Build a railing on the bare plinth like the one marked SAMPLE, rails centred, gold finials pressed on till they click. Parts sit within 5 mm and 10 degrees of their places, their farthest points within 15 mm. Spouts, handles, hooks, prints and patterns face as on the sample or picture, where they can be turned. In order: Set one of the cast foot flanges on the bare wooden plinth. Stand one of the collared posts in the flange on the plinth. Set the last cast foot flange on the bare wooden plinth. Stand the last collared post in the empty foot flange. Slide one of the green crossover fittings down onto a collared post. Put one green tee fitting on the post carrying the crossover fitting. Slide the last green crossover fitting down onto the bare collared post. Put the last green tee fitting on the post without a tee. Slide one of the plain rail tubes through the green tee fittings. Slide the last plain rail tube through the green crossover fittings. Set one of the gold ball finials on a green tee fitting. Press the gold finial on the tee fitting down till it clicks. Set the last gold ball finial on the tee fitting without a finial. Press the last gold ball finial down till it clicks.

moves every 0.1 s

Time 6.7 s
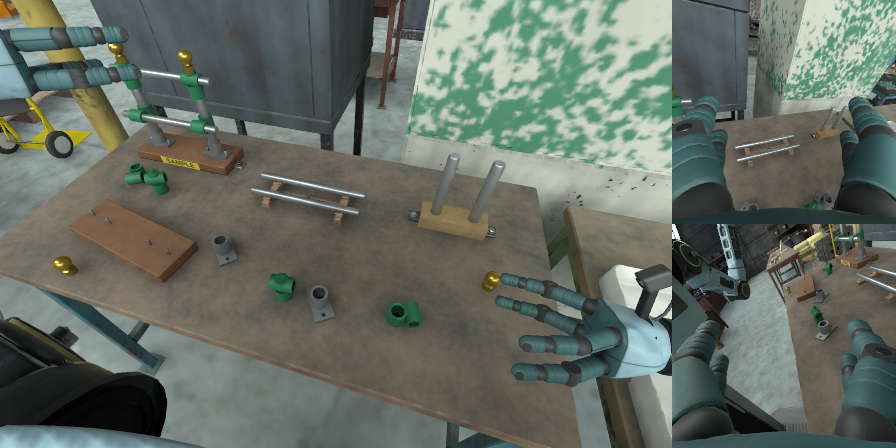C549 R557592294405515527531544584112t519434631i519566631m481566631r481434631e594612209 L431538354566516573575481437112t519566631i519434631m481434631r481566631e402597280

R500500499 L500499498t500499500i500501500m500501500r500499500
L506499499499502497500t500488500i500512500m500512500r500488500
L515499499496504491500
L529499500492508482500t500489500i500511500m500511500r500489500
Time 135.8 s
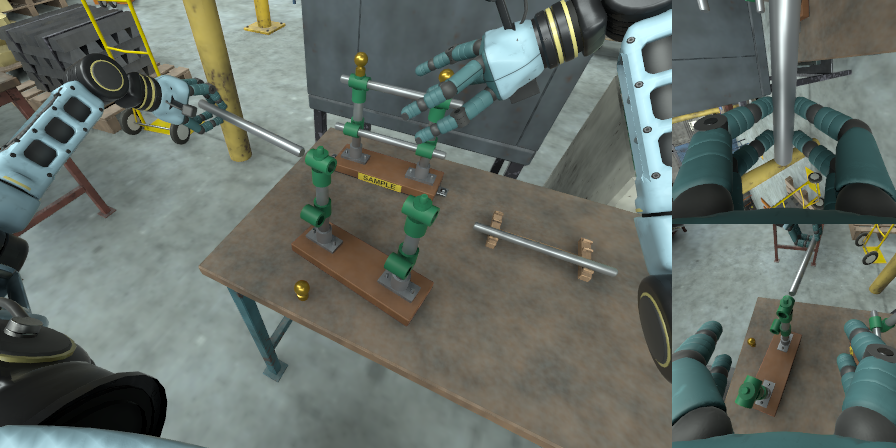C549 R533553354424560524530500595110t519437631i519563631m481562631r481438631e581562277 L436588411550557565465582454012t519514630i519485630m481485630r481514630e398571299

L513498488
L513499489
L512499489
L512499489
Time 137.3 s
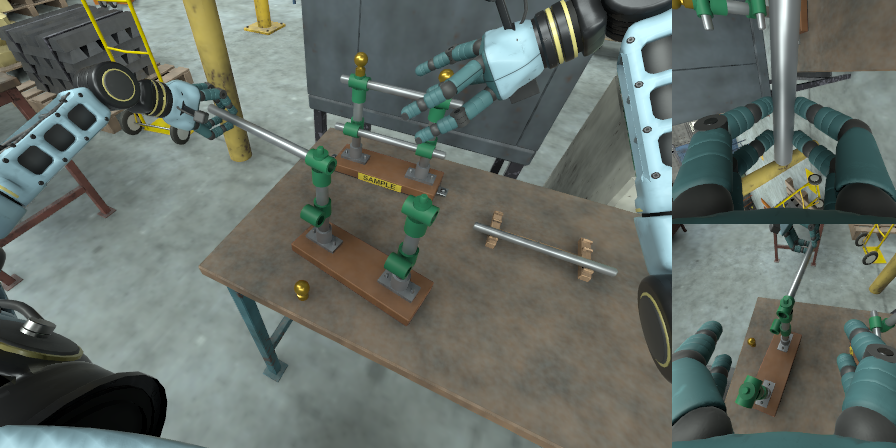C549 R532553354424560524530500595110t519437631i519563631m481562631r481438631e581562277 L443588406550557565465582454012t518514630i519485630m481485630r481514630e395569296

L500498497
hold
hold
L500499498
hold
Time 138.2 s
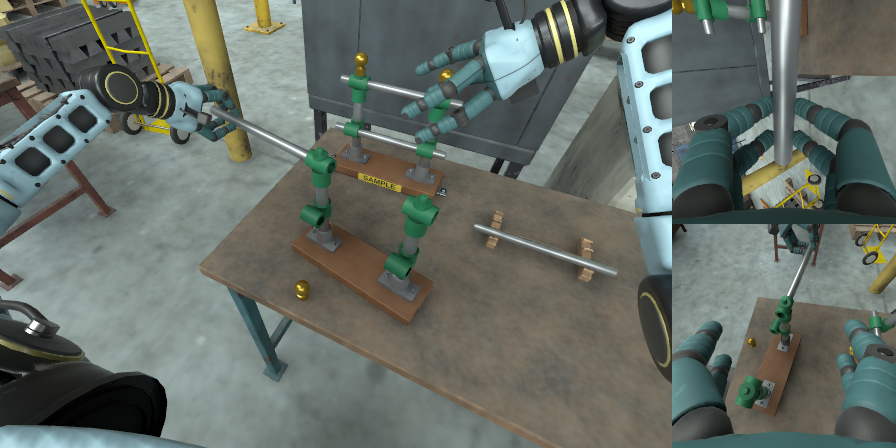C549 R532553354424560524530500595110t519437631i519563631m481562631r481438631e581562277 L446588403550557565465582454012t518514630i519486630m481485630r481514630e394568295

L534499472e491481492
L537499470e492480493
L538500470e496489496
L538500470e499501498
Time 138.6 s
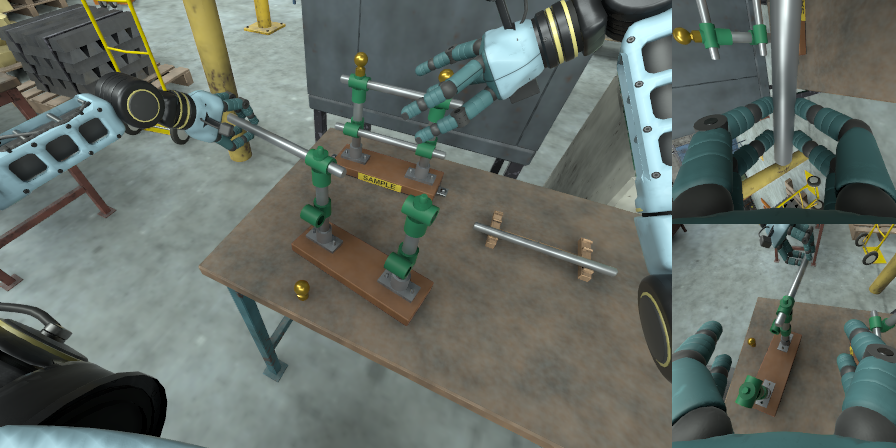C549 R532553354424560524530500596110t519437631i519563631m481562631r481438631e581562277 L457588395549557565465582454012t518514630i519486630m481485630r481514630e391561293

L537499470e501509499
L537499469e502509501
L534499472
L529499475
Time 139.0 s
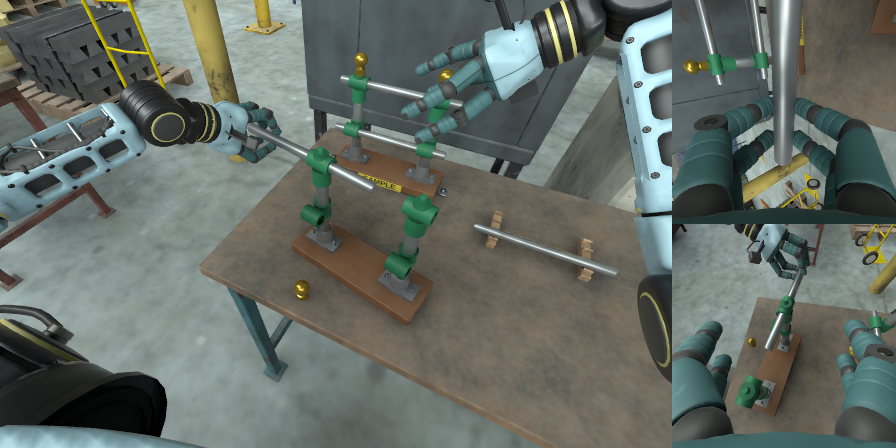C549 R532553354424560524530500595110t519437631i519563631m481562631r481438631e581562277 L470588386549557565465582454012t518514630i519486630m481485630r481514630e392563293

L521499482
L512499489
hold
hold
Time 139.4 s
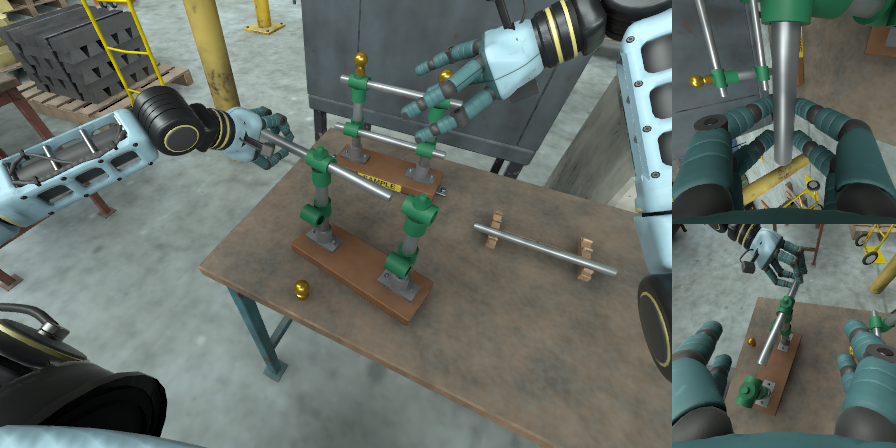C549 R532553354424560524530500595110t519437631i519563631m481562631r481438631e581562277 L475588382550557565465582454012t518514630i519486630m481485630r481514630e392565293

hold
hold
L504498495
L508497492
L511497489
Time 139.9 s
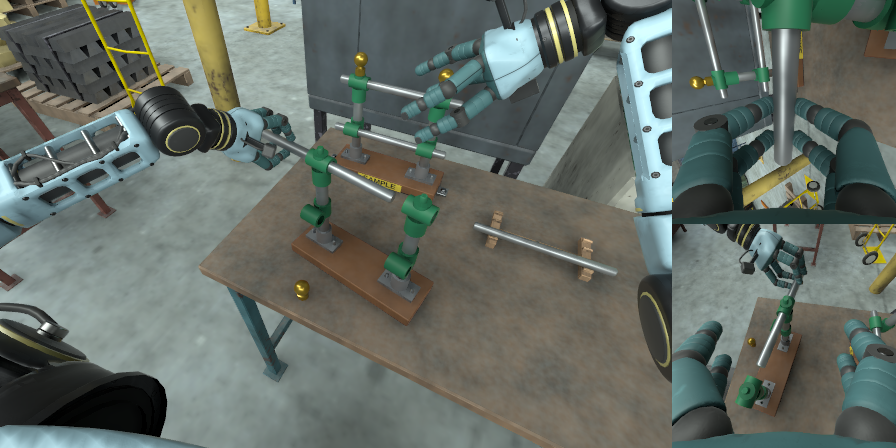C549 R532553354424560524530500595110t519437631i519563631m481562631r481438631e581562277 L476588381550557565465582454012t518514630i519486630m481485630r481514630e393566294

L513498488
L513499488
L513499488
L513499489
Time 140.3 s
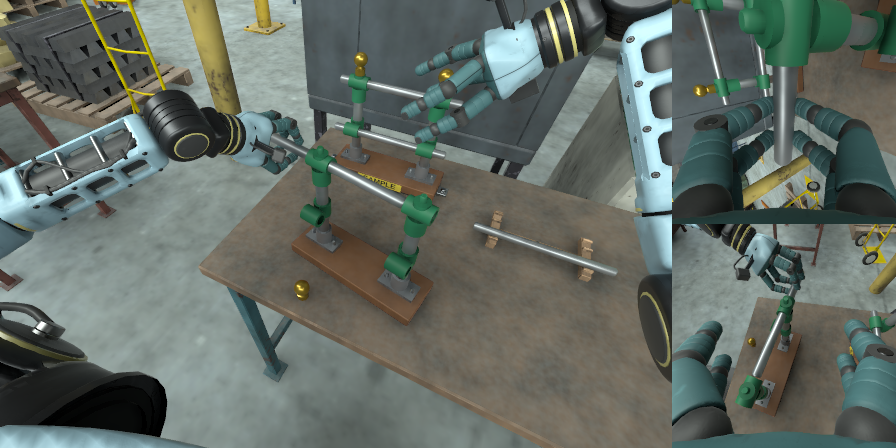C549 R532553354424560524530500595110t519437631i519563631m481562631r481438631e581562277 L480588378550557565465582454012t518515630i519486630m481485630r481514630e394569294

L512499489
L509499491
hold
hold
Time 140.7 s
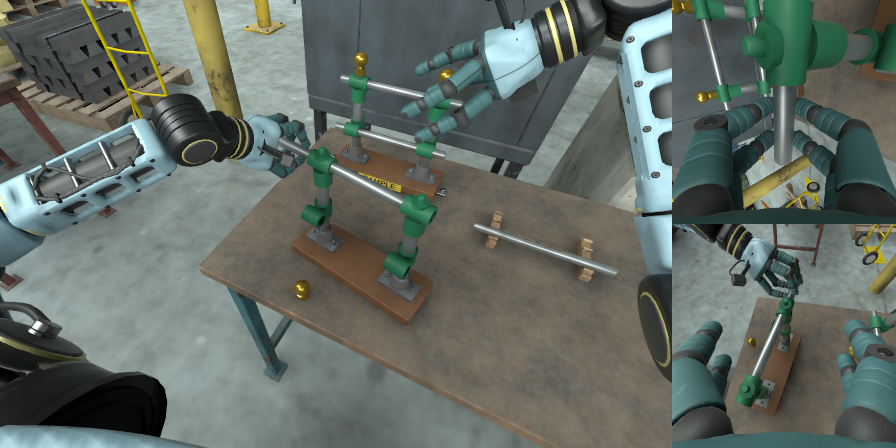C549 R532553354424560524530500595110t519437631i519563631m481562631r481438631e581562277 L483588376550557565465582454012t518515630i519486630m481485630r481514630e395571295

Lt501476488i500539470m500540468
hold
hold
hold
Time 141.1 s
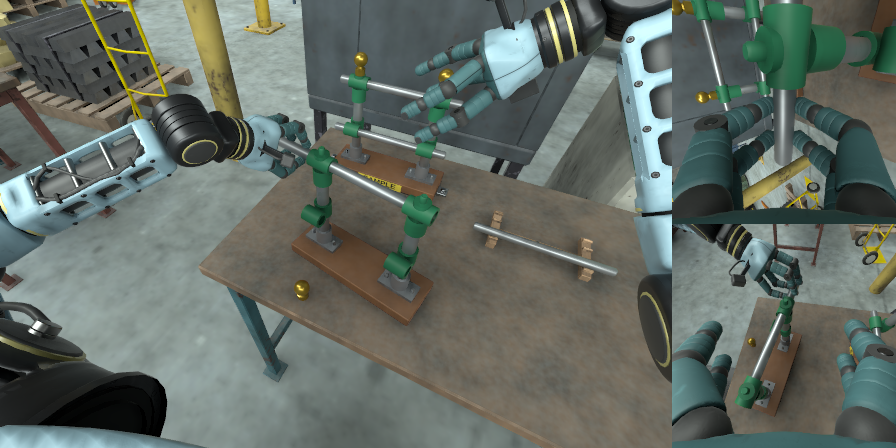C549 R532553354424560524530500595110t519437631i519563631m481562631r481438631e581562277 L483588375550557565465582454012t518515630i519486630m481486630r481514630e395571295

hold
L500498498500500499500t500477489i500538472m500539471r500464477
Lt500488495i500521489m500521489r500481491
L500499498t500501500i500499500m500499500r500501500
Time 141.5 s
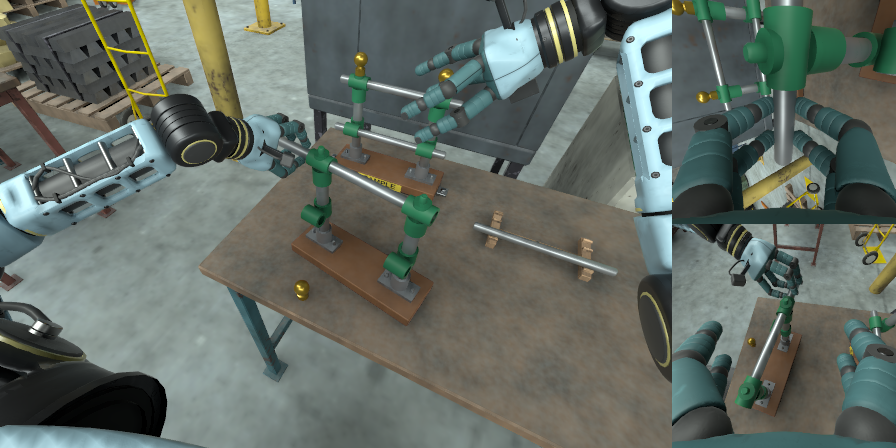C549 R532553354424560524530500595110t519437631i519563631m481562631r481438631e581562277 L483588375550557565466582454013t518515630i519486630m481485630r481515630e395571295

Lt500502500i500497500m500498500r500502500
Lt500504500i500496500m500496500r500504500
Lt500506500i500493500m500494500r500506500
Lt500507500m500493500r500507500
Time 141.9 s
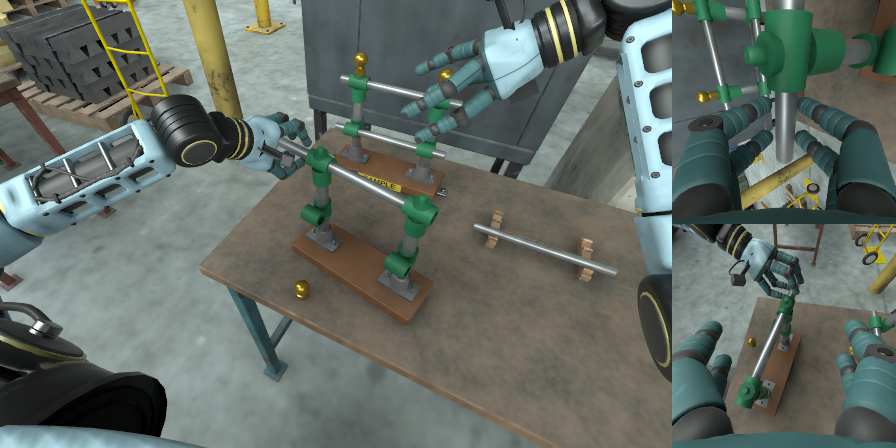C549 R532553354424560524530500595110t519437631i519563631m481562631r481438631e581562277 L483588375550557565466582454024t518521630i519480630m481480630r481520630e395571295

Lt500505501i500495501
Lt500502501m500497501r500503501
hold
Li500499500
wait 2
L496499502
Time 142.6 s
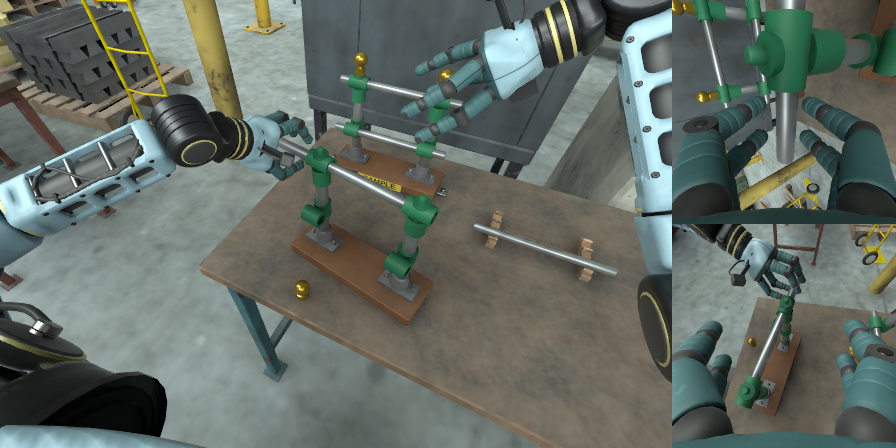C549 R532553354424560524530500595110t519437631i519563631m481562631r481438631e581562277 L483588375550557565466582454031t518524631i519476631m481476631r481524631e395571295

L489499507
L481499513
L475499517
L472499518
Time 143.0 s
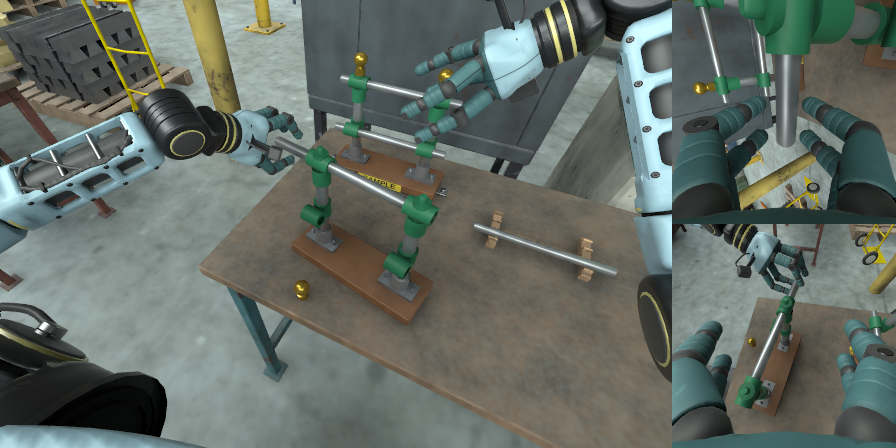C549 R532553354424560524530500595110t519437631i519563631m481562631r481438631e581562277 L477588380550557565466582454031t518524631i519476631m481476631r481524631e393567294

L471498519
L472498518e496491496
L474500516e499504497
L478505508e500513495
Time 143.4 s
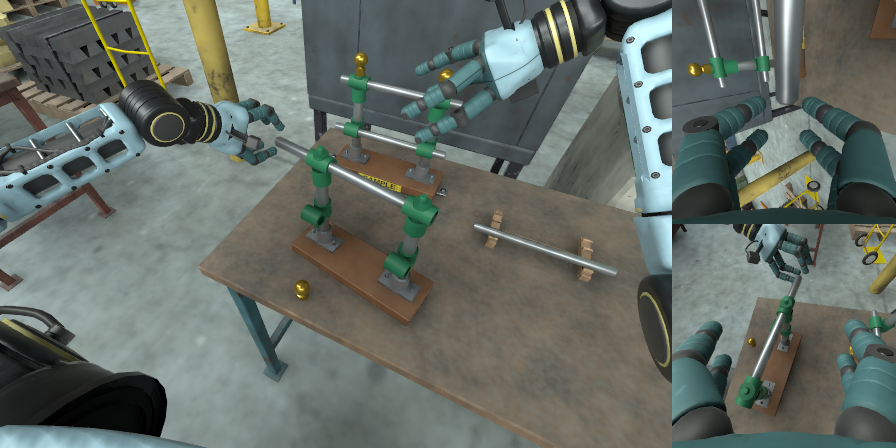C549 R532553354424560524530500595110t519437631i519563631m481562631r481438631e581562277 L469588386550557565466582454031t518524631i519476631m481476631r481524631e391563292

L483513498
L491514490500500501500
L501511486
L506504488
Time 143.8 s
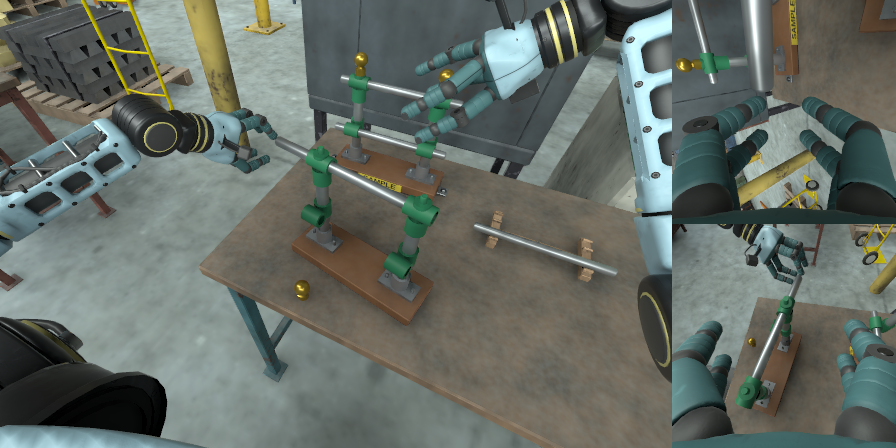C549 R532553354424560524530500596110t519437631i519563631m481562631r481438631e581562277 L466592385550557565465582454032t518524631i519476631m481476631r481524631e391570289

hold
R501500498
hold
hold
L501499497
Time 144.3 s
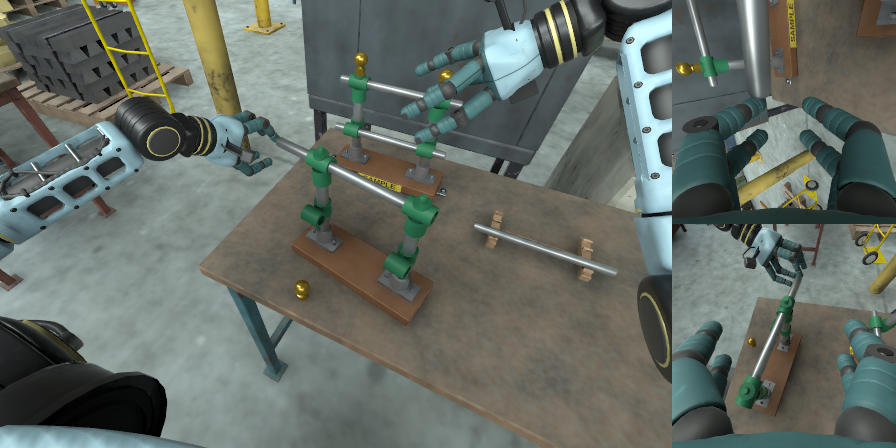C549 R532553354424560524530500595110t519437631i519563631m481562631r481438631e581562277 L466592384550557565465582454032t518524631i519476631m481476631r481524631e391570289

L503499496
L504499495
L505499494
L505499494
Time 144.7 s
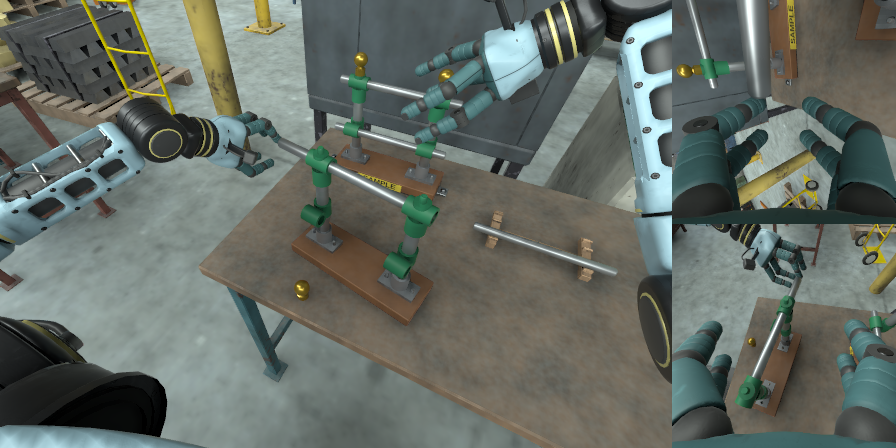C549 R532553354424560524530500595110t519437631i519563631m481562631r481438631e581562277 L468592383550557565465582454032t518524631i519476631m481476631r481524631e391570289

L506499494
L506499494
L506499494
L506499493
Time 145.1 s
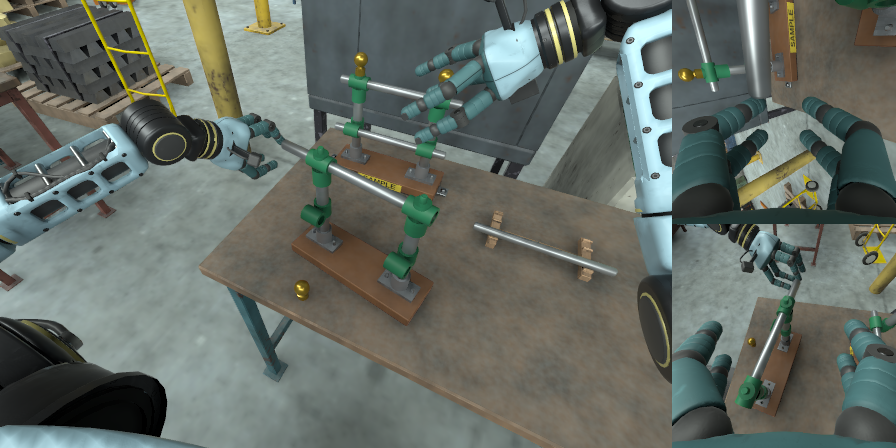C549 R532553354424560524530500595110t519437631i519563631m481562631r481438631e581562277 L470592381550557565465582454032t518524631i519476631m481476631r481524631e391570289

L505499493
L505499494
L506500494
L506499494
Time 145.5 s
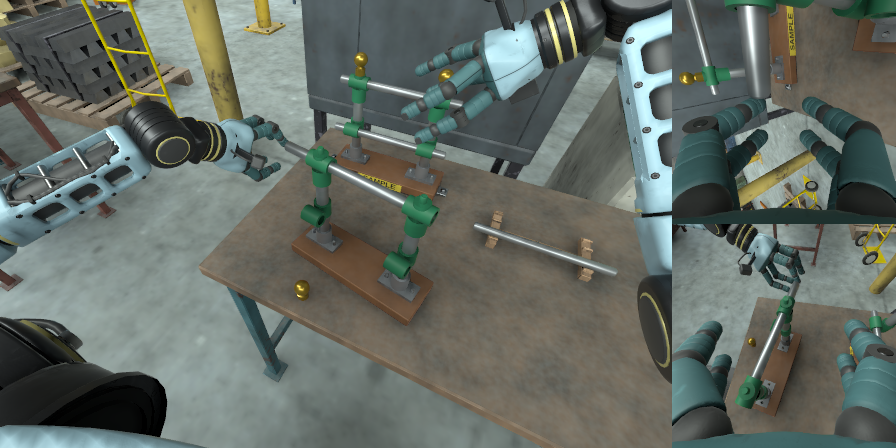C549 R532553354424560524530500595110t519437631i519563631m481562631r481438631e581562277 L471593380550558565465582454032t518524631i519476631m481476631r481524631e391570289

L506499494
L505499494
L506499494
L506499493
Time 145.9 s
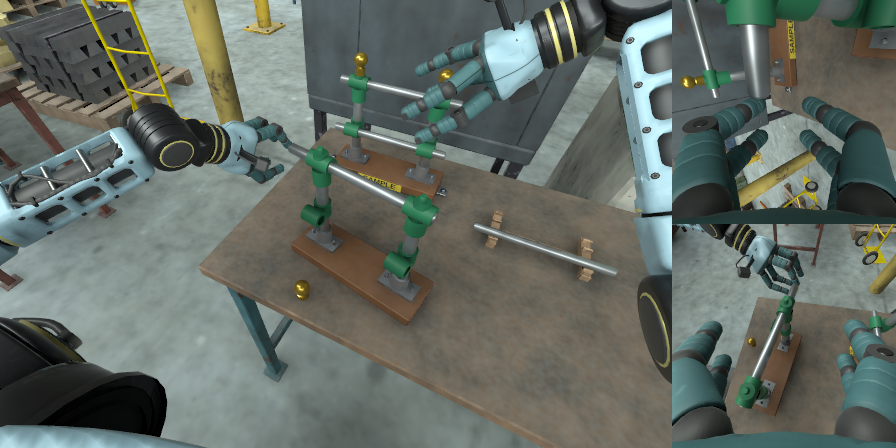C549 R532553354424560524530500595110t519437631i519563631m481562631r481438631e581562277 L473593379550557565465582454032t518524631i519476631m481476631r481524631e391570289

L506499494
L505499494
L505499494
L505499494
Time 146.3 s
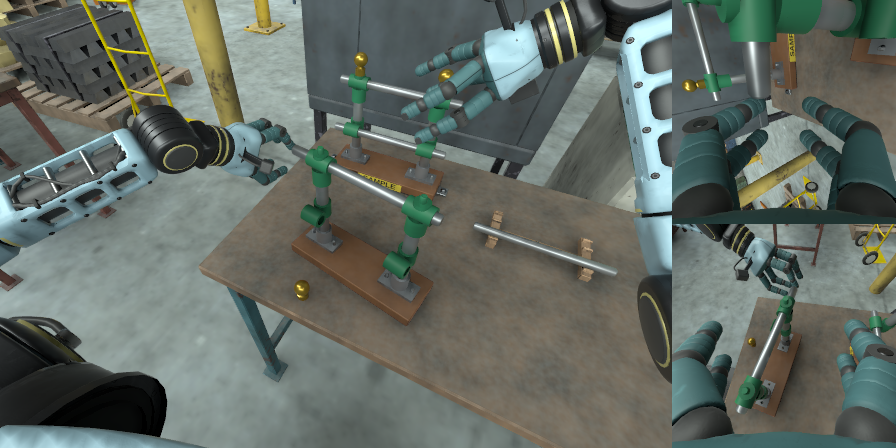C549 R532553354424560524530500595110t519437631i519563631m481562631r481438631e581562277 L475593377550557565465582454032t518524631i519476631m481476631r481524631e391570290

L506499493
L506499493
L506499493
L505499494
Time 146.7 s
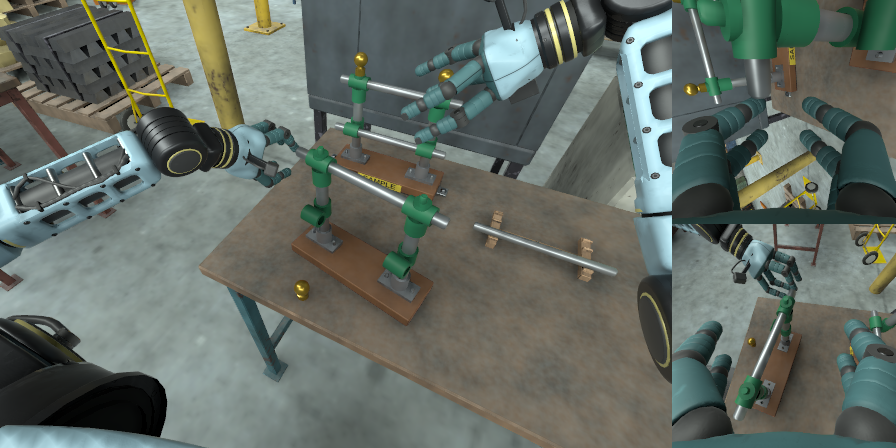C549 R532553354424560524530500595110t519437631i519563631m481562631r481438631e581562277 L477593376550557565465582454032t518524631i519476631m481476631r481524631e392570290

hold
hold
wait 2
L501499498
L502499497
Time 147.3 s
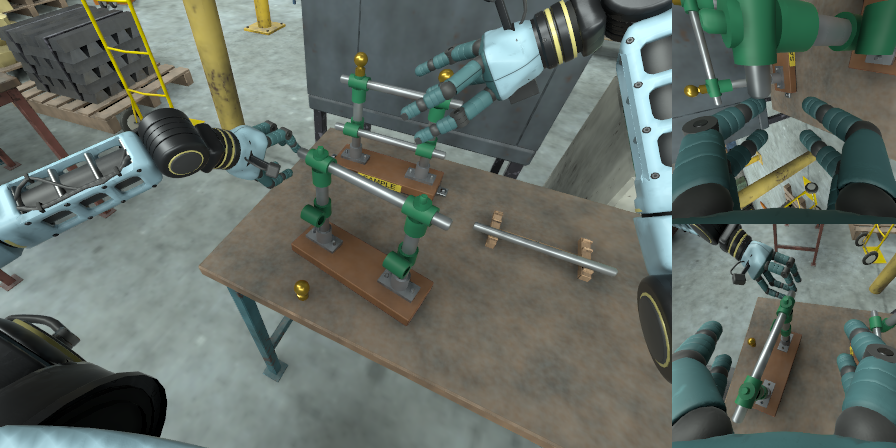C549 R532553354424560524530500595110t519437631i519563631m481562631r481438631e581562277 L477592375550557565465582454032t518524631i519476631m481476631r481524631e392570290

hold
hold
hold
R502500498t500502500m500499500r500501500
R508506497501501499500t500513500i500489500m500488500r500512500 L495500502
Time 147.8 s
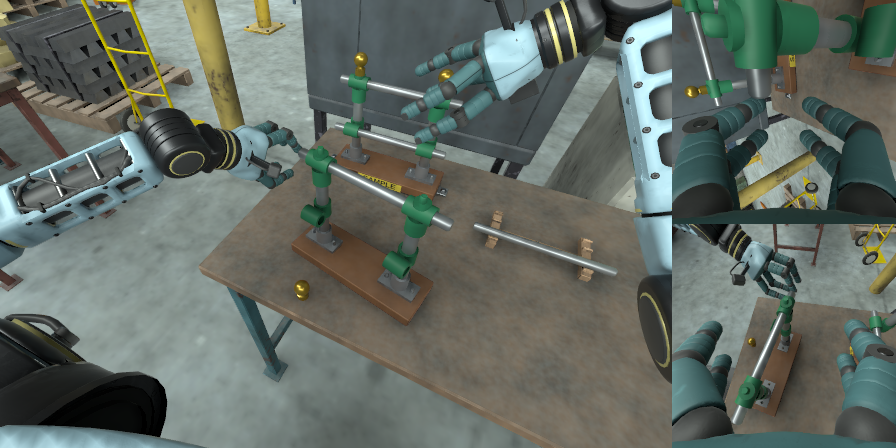C549 R532553354424560524530500595110t519437631i519563631m481562631r481438631e581562277 L478592375550557565465582454032t518524631i519476631m481476631r481524631e392570290

R518513495501501497500 L490500505498500499500
R531524493501503494500t500512500i500489500m500489500r500511500 L489503506491501496500
R541532492502503492500t500512500i500490499m500489499r500510499 L491506505485502494500
R548538491502504490500t500512500i500490499m500489499r500511499 L493509502480503492500
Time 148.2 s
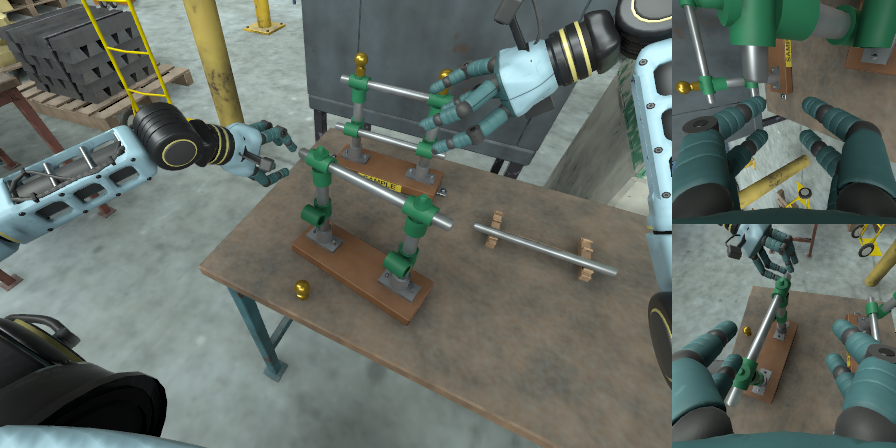C549 R541560353427563527532497595082t519452631i519551632m481550631r481450631e586567274 L475594377553561559468579448032t518524631i519476631m481476631r481524631e392568291

R551541491503505489500t500512500i500490500m500489500r500511500 L494510501478503491500
R552541490503505488500t500512500i500489500m500488500r500512500 L494510500477503491500
R552541490503505487500t500512500i500488500m500487500r500513500 L495510500478503491500
R552541490503505487500t500512500i500489500m500488500r500512500 L496511499478503491500
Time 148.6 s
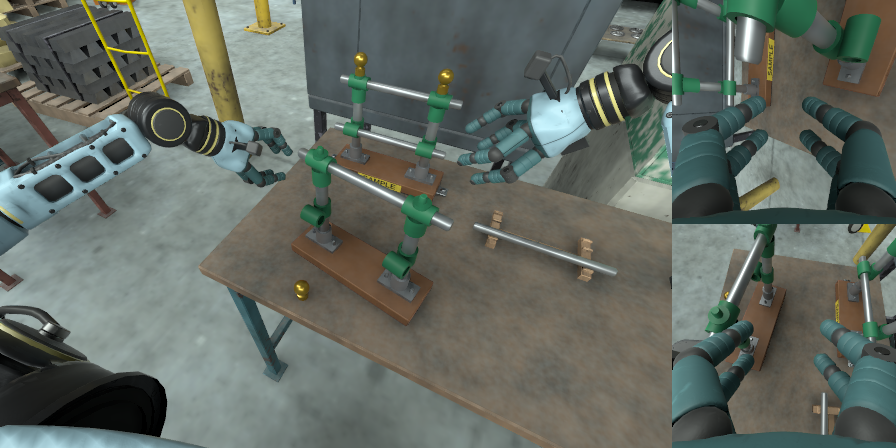C549 R558574351438571533536489592055t519467631i519539631m481536631r481463631e594575267 L473598377561568541473567430032t518524631i519476631m481476631r481524631e393570294

R553541490503506487500t500505500i500488500m500488500r500512500 L497512500478503491500
R553541490503506486500t500505500i500488500m500495500r500505500 L497513500477503491500
R553541490503506485500t500504500i500495500m500495500r500505500 L497513500477503491500
R552540490503507485500i500495500m500496500r500504500 L496513500478503491500
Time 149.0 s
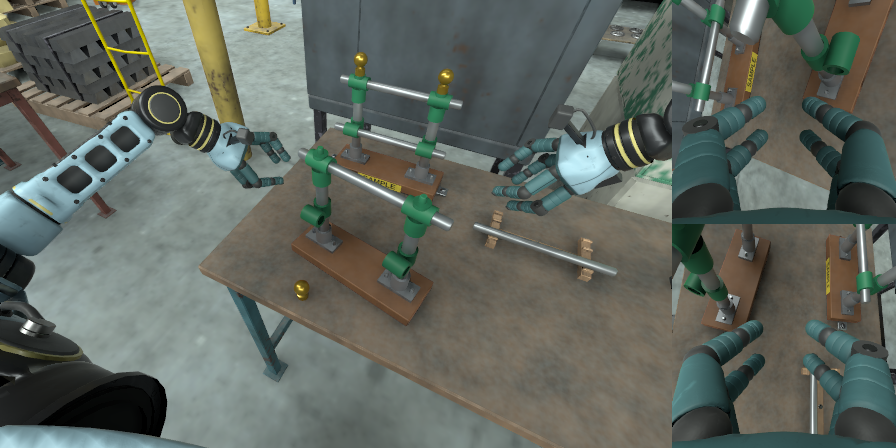C549 R575588348452578540540479589036t519475631i519526631m481527631r481473631e602581258 L472602378570569521477549416032t518524631i519476631m481476631r481524631e399577298

R552540490503507484500t500505499i500492498m500491498r500510498 L496513500478503491500
R552540491504507484500t500501500i500497500m500498500r500503500 L495514500478503491500
R553540491504507483500t500499500i500499500 L495515500477503491500
R553540491504507483500m500502501 L496515500478503491500
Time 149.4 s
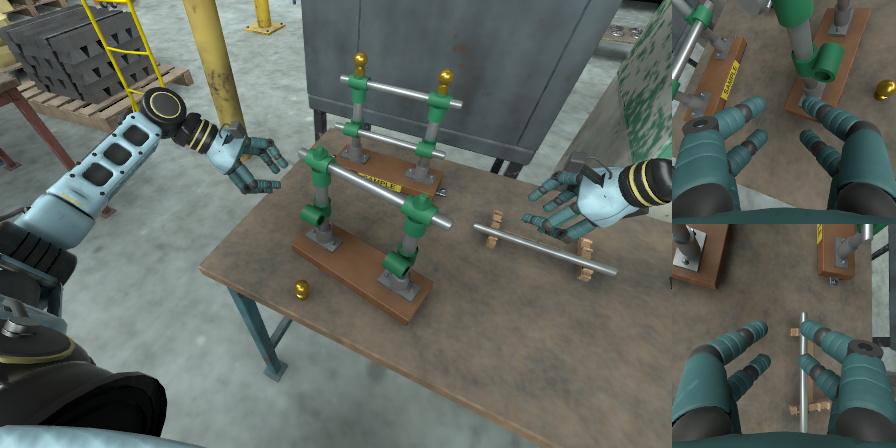C549 R593602346470584546542468585029t519478631i519522631m481522631r481478631e607585249 L470607378578563501478528407032t518524631i519476631m481476631r481524631e407582304

R553540492504508482500t500499500 L496516500478503492500
R553540492504508482500r500499500 L496516500478503492500
R553539492505509481500e509506477 L496515500479503492500
R553539493505509481500 L498511499
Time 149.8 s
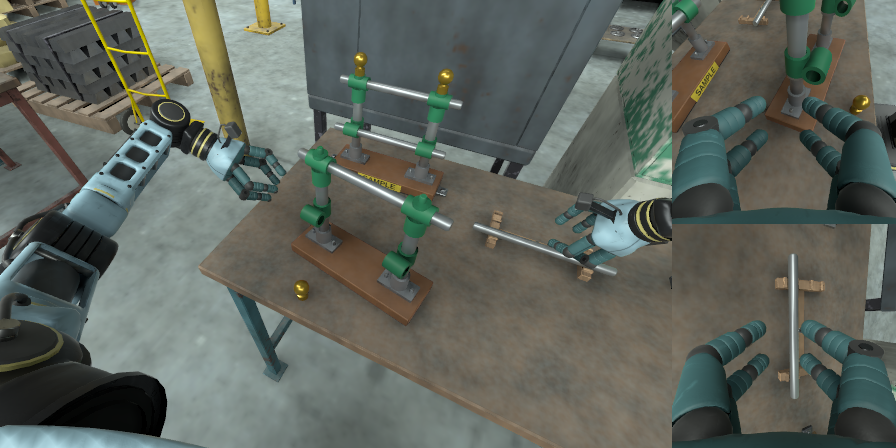C549 R611615344492585552542456579031t519477631i519523631m481524631r481477631e610588241 L469612378583552483476506403032t518524631i519476631m481476631r481524631e416583311

R553539494505509480500 L500505498493501497500
R552538494505509480500 L500501498498500500500
R549537494505509480500
R541531496504507483500
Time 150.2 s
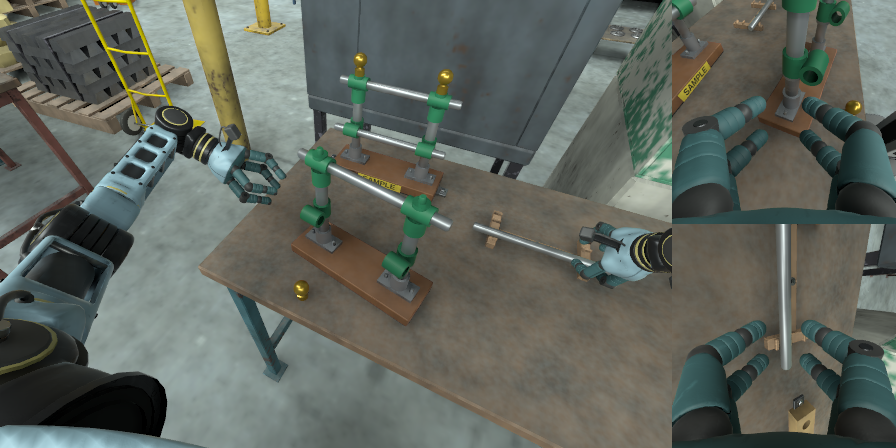C549 R629628342516581556538442572031t519477631i519523631m481524631r481477631e611591235 L468614378584549479475500403032t518524631i519476631m481476631r481524631e419583313

R531524497503506487500
R519513498502504492500
hold
R502501499
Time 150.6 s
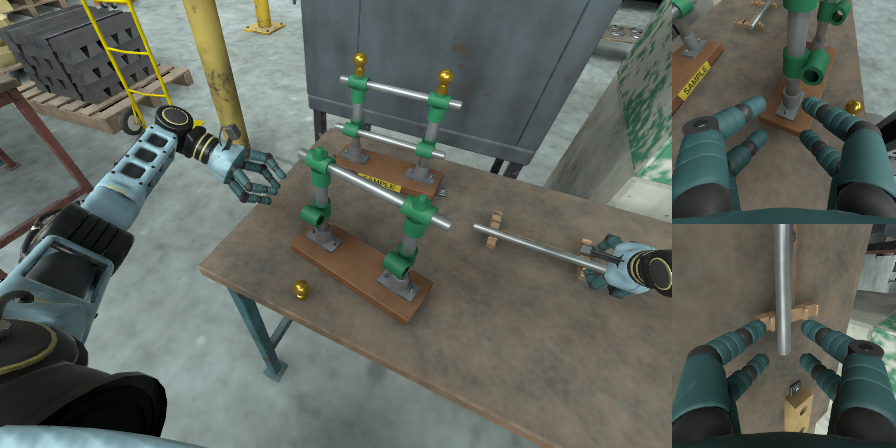C549 R638634342528577557535437569031t519477631i519523631m481524631r481477631e611592234 L468614378584549479475500403032t518524631i519476631m481476631r481524631e419583313

hold
hold
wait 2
R500499500 L500500499
R499499500
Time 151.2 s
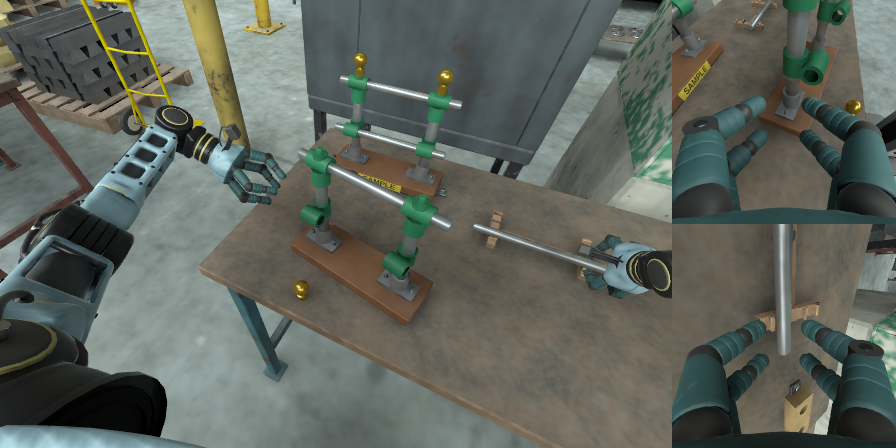C549 R638635342529577557535436569031t519477631i519523631m481524631r481477631e610592234 L468614378584549479475500403032t518524631i519476631m481476631r481524631e419583313

hold
hold
hold
hold
R502506504
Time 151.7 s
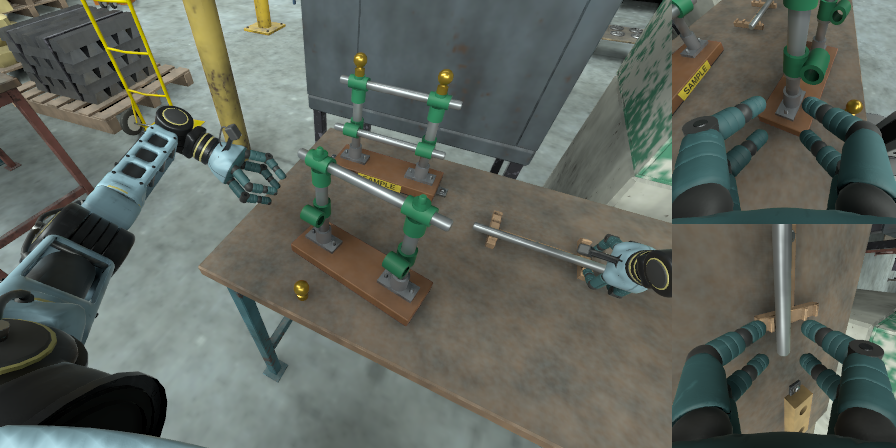C549 R638635342529577557535436569031t519477631i519523631m481524631r481477631e610592235 L468614378584549479475500403032t518524631i519476631m481476631r481524631e420583313

R505514509501500500500
R507521514
R509524516
R508523516
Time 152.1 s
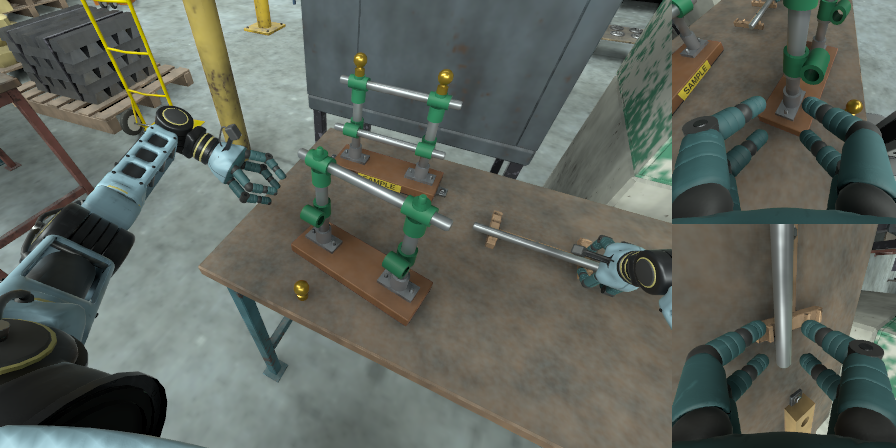C549 R639639346529577557535436568031t519477631i519523631m481524631r481477631e607593240 L468614378584549479475500403032t518524631i519476631m481476631r481524631e420583313

R507518513
R504512508
hold
hold
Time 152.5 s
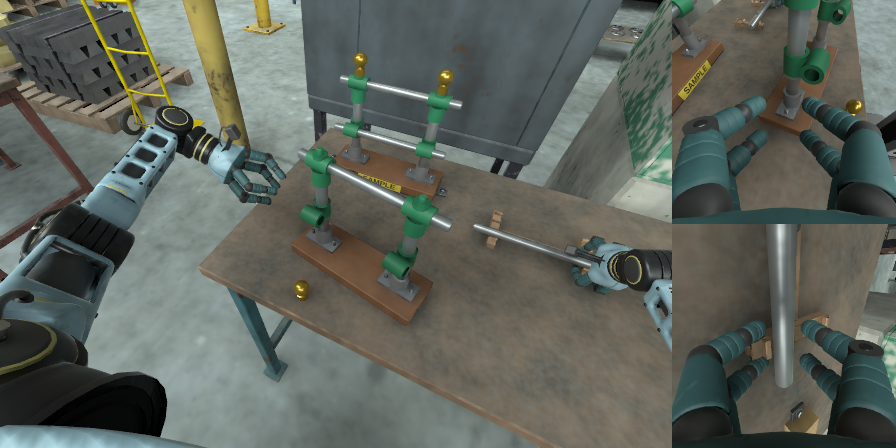C549 R642646350529577558535436568031t519477631i519523631m481524631r481477631e604592245 L468614378584549479475500403032t518524631i519476631m481476631r481524631e419583313

hold
hold
Rt500512500i500488500m500488500r500511500
Rr500512500
Rt500504499i500495499m500495499r500504499
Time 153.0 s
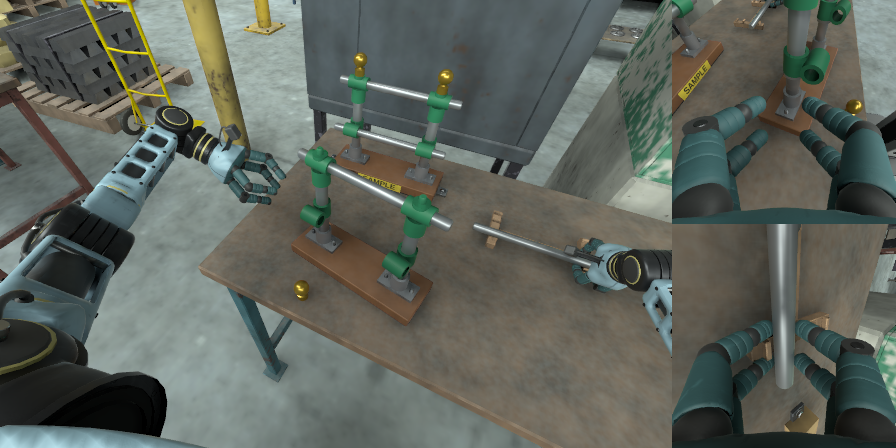C549 R641646350529577558535436568016t519484632i519517632m481517632r481483631e604592245 L468614378584549479475500403032t518524631i519476631m481476631r481524631e419583313

Rt500510495i500482492m500482492r500517493
Rt500519490i500470483m500471483r500529484
Rt500525486i500463475m500463476r500537476
Rt500526485i500461473m500462474r500538474
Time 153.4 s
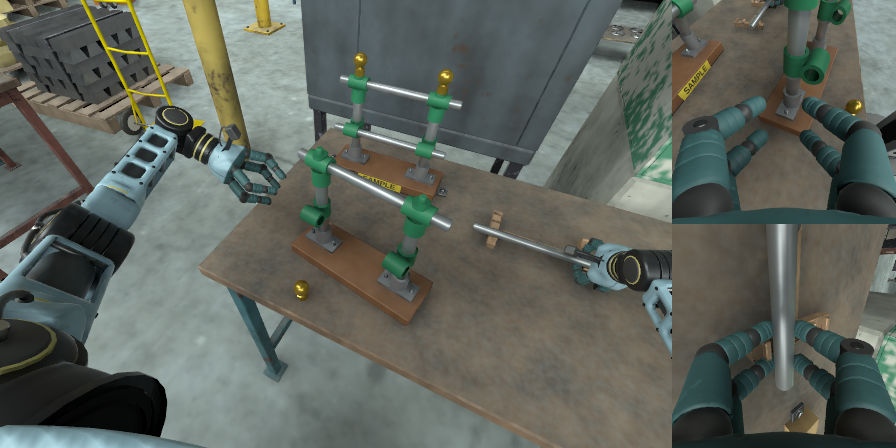C549 R642646350529577558535436568013t519485629i519515630m481515630r481486630e604592245 L468614378584549479475500403032t518524631i519476631m481476631r481524631e419583313

Rt500526485i500461472m500461473r500538473
Rr500538474
Rm500461472
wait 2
R500491499
R499484497
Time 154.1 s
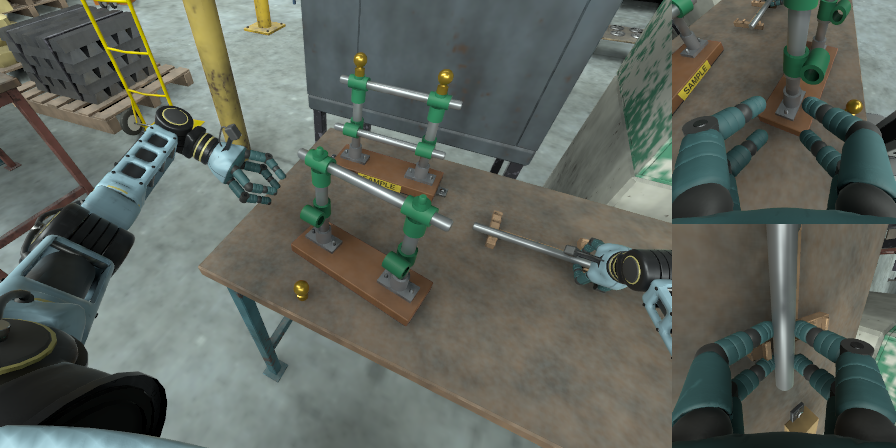C549 R642646350529577558535436568013t519486629i519515630m481515630r481486630e604592245 L468614378584549479475500403032t518524631i519476631m481476631r481524631e419583313

R495482490501501499500
R488486479502501499500
R479490465503502498500
R472491454504503498500e515511447
